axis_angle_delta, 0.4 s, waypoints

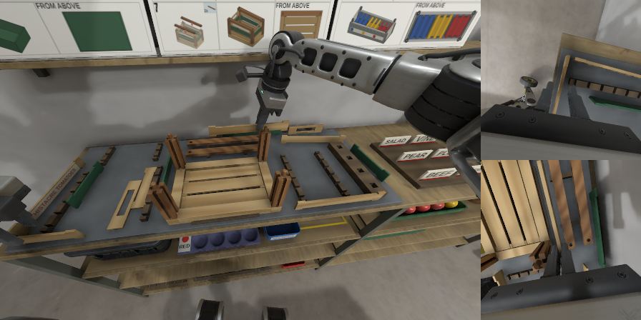R 562 -18 151, 7 21 -98, 97 21 11, 5. L 221 486 75, -4 19 -98, 98 19 0, 29. Base. Camera 122 7 425, 71 6 -70, 8 -100 0

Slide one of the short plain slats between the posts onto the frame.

right position: -5.3 7.5 6.1; rotation: -0.40 0.92 0.03 4.8; gripper: 0.0
left position: 0.0 0.0 0.0
base: 0.0 0.0 0.0
